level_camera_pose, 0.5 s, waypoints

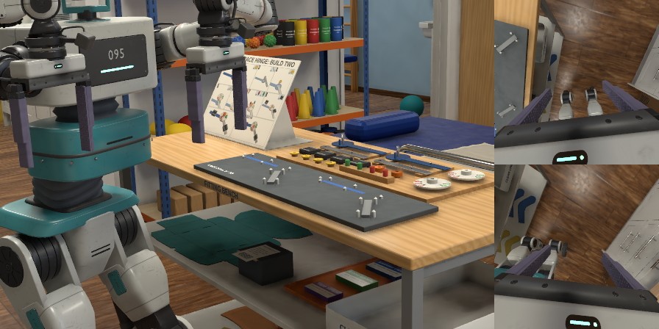R -344 283 1287, 0 100 0, -57 0 -82, 128. L -65 288 1450, 0 100 0, -57 0 -82, 128. Base. Camera 522, -1 24 97, 100 4 0
R414571572500600500443500418128 L484572613500600500443500418128 B500500500

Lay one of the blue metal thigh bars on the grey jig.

R414571571500600500443500418128 L484572612500600500443500418128 B627502514
